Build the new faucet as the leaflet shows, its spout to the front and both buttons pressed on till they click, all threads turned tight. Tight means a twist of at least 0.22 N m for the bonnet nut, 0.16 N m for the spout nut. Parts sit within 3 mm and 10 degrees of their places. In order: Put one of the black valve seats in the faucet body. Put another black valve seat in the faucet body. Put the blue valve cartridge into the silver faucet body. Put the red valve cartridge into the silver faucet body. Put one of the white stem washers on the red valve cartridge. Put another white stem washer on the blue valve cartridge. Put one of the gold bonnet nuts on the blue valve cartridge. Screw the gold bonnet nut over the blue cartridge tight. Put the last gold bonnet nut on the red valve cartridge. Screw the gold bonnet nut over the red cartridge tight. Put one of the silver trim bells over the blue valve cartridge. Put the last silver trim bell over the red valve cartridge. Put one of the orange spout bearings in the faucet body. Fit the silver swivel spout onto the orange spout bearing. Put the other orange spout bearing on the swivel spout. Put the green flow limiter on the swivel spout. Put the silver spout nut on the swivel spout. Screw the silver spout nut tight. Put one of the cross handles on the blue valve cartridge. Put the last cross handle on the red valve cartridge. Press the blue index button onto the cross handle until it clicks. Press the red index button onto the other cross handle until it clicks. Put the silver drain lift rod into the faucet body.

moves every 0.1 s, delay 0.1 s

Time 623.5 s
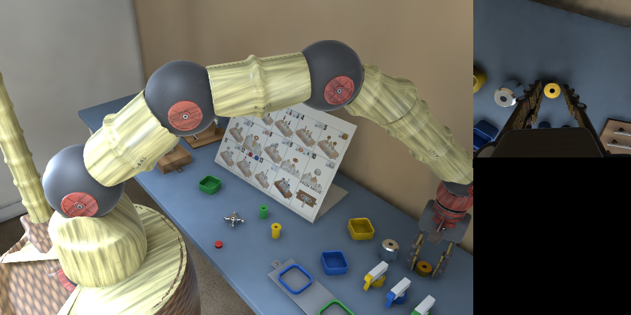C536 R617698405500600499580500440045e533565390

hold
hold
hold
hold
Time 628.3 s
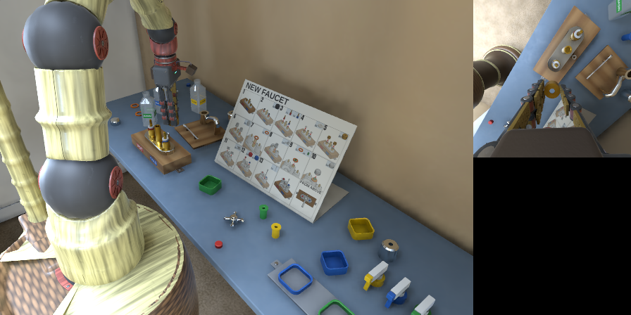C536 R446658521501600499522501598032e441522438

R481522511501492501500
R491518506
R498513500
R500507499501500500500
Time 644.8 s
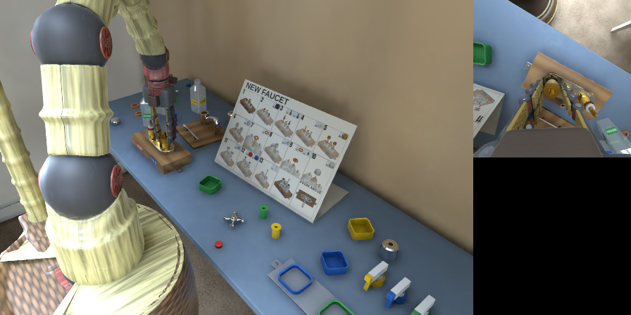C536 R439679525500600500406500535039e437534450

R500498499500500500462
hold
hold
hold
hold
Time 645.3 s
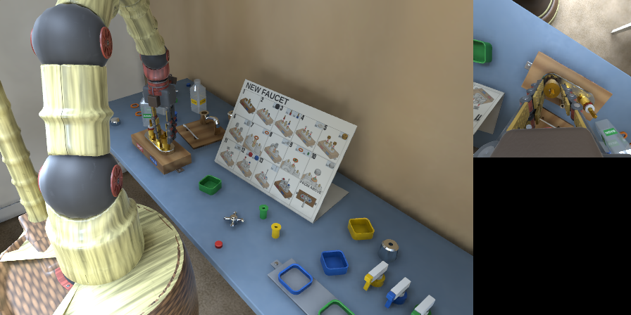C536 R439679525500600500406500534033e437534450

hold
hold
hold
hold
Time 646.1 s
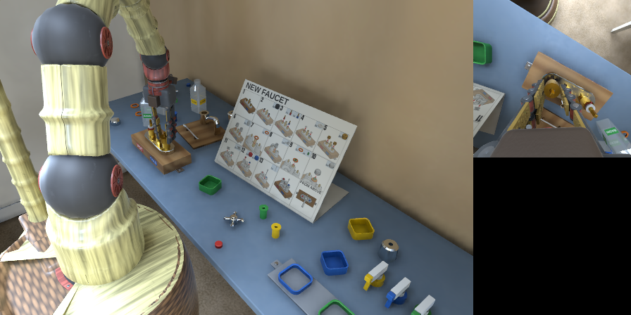C536 R439679525500600500410500543033e437534450

R499498498500560500500
R499498498500560500500
R499497499500560500500
R499497499500560500500
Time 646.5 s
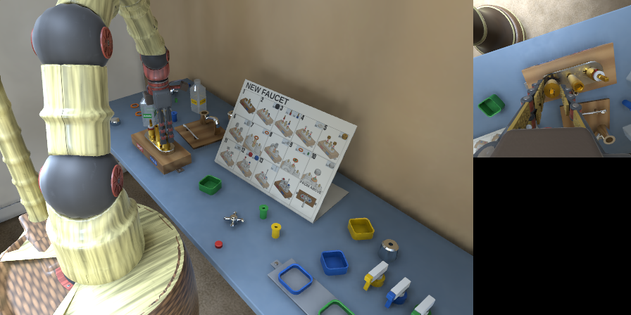C536 R439679525500600500469500595033e437534450

R499497499500560500500
R499497499500559500500
R499497499500559500500
R499497499500560500500
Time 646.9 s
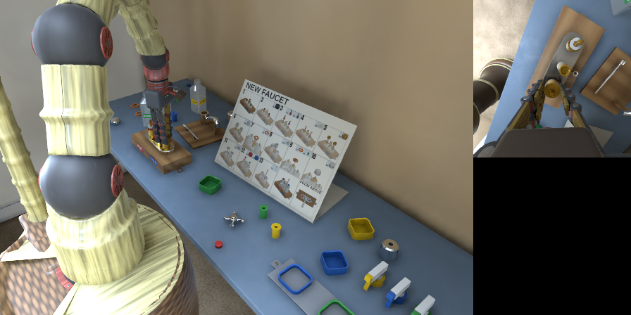C536 R439679525500600500548500587033e437534450

R499497499500560500500
R499497499500560500500
R499497499500560500500
R499497499500560500500
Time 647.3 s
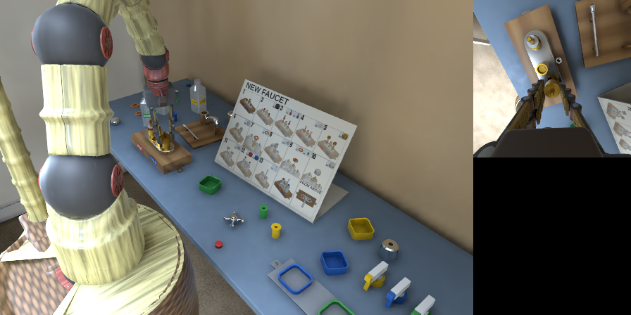C536 R439679525500600500597500524033e437534450

R499497499500560500500
R499497499500560500500
R499497499500560500500
R499497499500560500500
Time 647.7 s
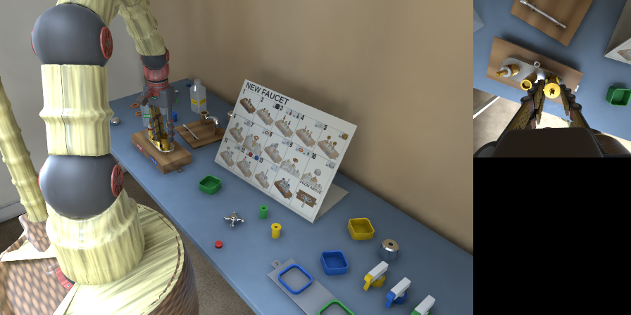C536 R439679525500600500584500445032e437534450

R499497499500560500500
R500497499500560500500
R500497499500560500500
R500497499500560500500
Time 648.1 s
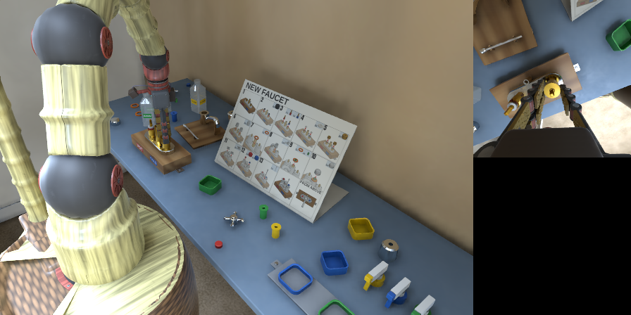C536 R439679525500600500517500401033e437534450

R499497499500559500500
R499497499500559500500
R499496498500559500500
R499496498500560500500
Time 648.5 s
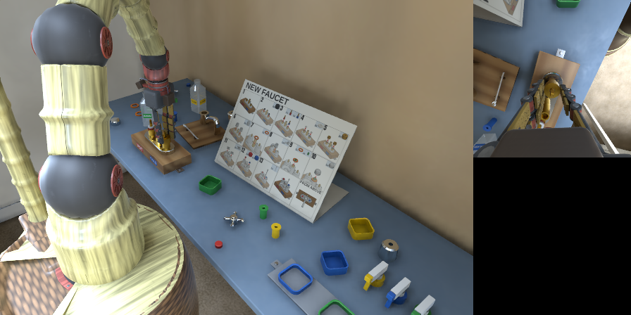C536 R439679525500600500439500421033e437535450

R499496498500556500510
R499496498500537500506
hold
hold
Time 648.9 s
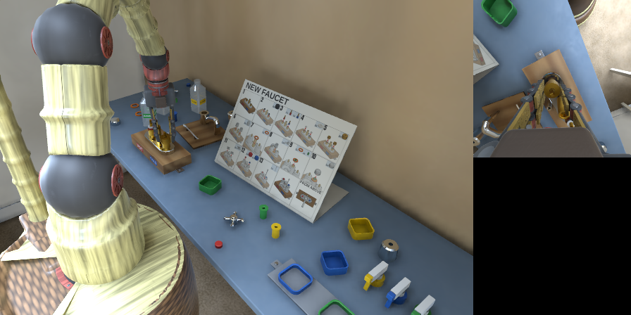C536 R439679525500600500402500481033e437534450

hold
R500498499
R501500499500496500500
R501499499500477500500
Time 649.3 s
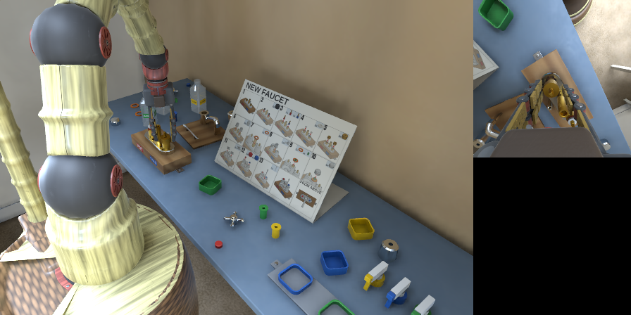C536 R439678525500600500402500483043e437534450

R500498498500456500500
R500498498500444500500
R500498498500441500500
R500498499500441500500
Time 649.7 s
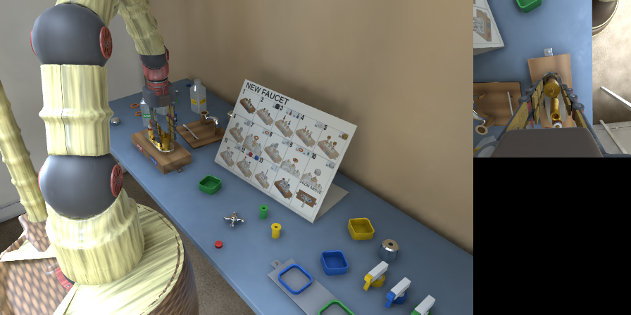C536 R439679525500600500422500438039e437534450

R500498499500441500500
R500498499500441500500
R500498498500440500500
R500498498500440500500
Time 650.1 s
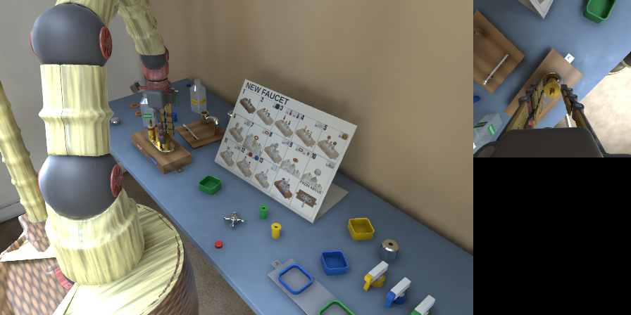C536 R439679525500600500492500400039e437534450

R500498498500441500500
R500498499500441500500
R500498499500441500500
R500498499500441500500
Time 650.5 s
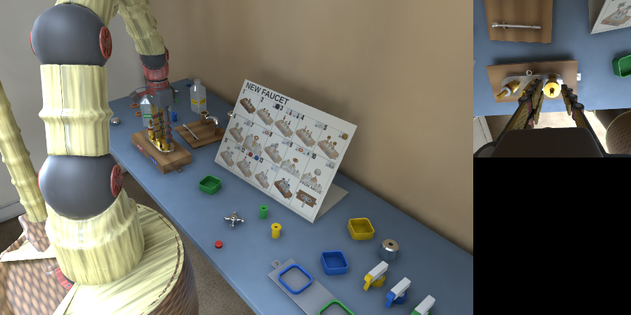C536 R439679525500600500568500427039e437534450

R500499498500441500500
R500498498500441500500
R500498498500441500500
R500498499500441500500
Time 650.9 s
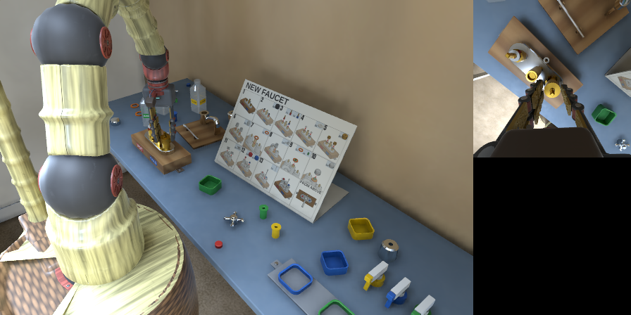C536 R439679525500600500600500500039e437534450

R500499499500441500500
R500498499500441500500
R499498499500441500500
R499498499500440500500
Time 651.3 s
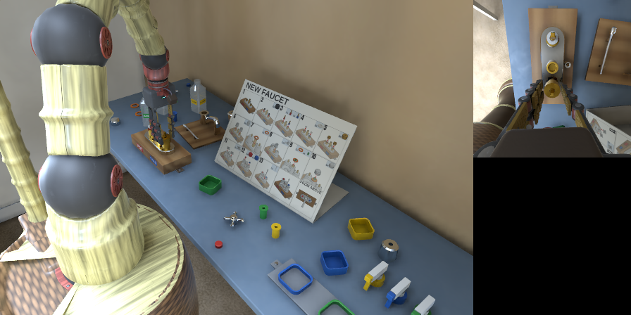C536 R439679525500600500568500573039e437534450

R500498498500440500500
R500498498501441500500
R500498498501441500500
R500498498500441500500
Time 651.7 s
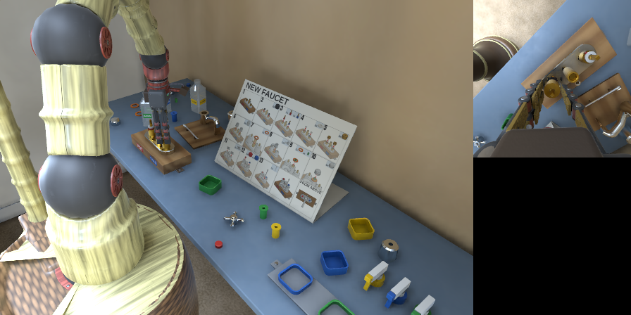C536 R439679525500600500492500600039e437534450

R500498499500441500500
R500498499500441500500
R500498499500444500500
R500498498500463500500
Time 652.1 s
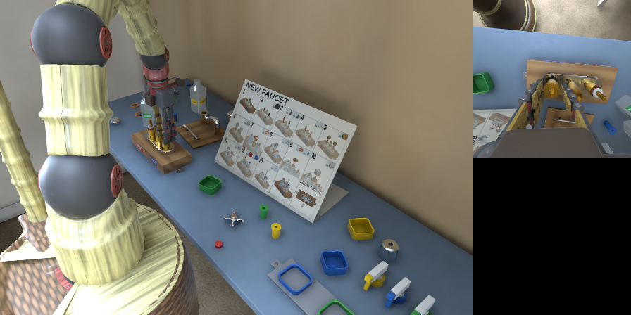C536 R439679525500600500422500562039e437534450

hold
hold
R500498499500500500461
hold
hold
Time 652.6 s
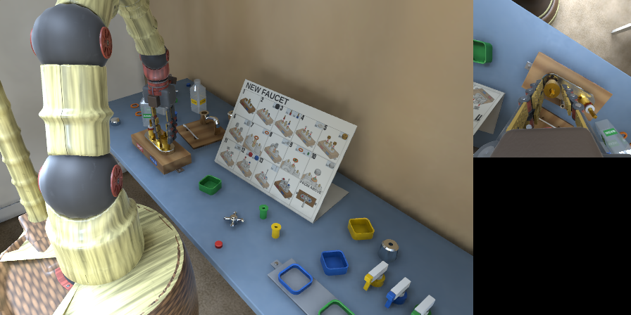C536 R439679525500600500406500534039e437534450

hold
hold
hold
hold
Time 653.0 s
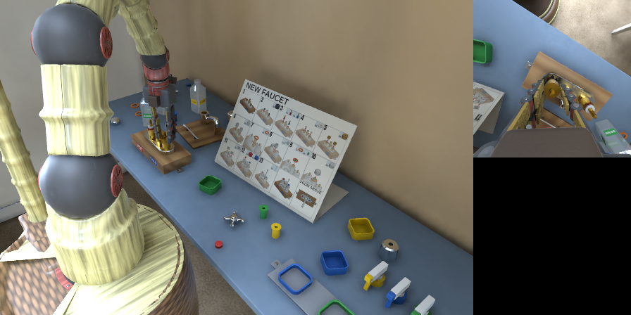C536 R439679525500600500406500534033e437534450

hold
hold
hold
R499498499501523500500
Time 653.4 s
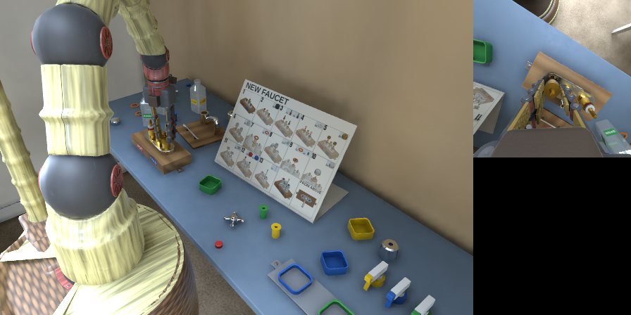C536 R439679525500600500406500534033e437534450

R499498499501546500500
R499498499500559500500
R499498499500560500500
R499498499500560500500
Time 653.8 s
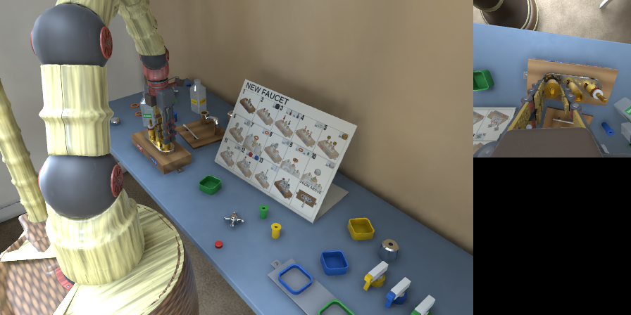C536 R439679525500600500434500575033e437534450

R499498499500559500500
R499498499500559500500
R499498499500560500500
R499497499500560500500
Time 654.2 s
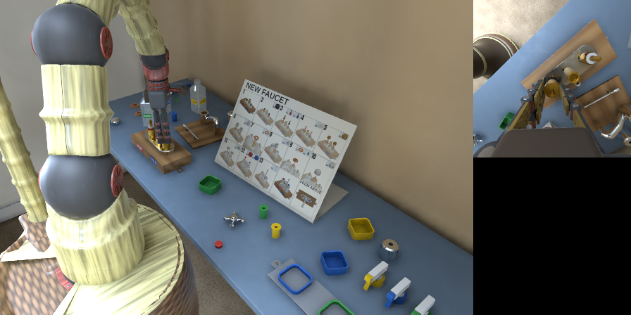C536 R439679525500600500509500600033e437534450

R499497499500560500500
R499497499501560500500
R499497499501560500500
R499497499501559500500
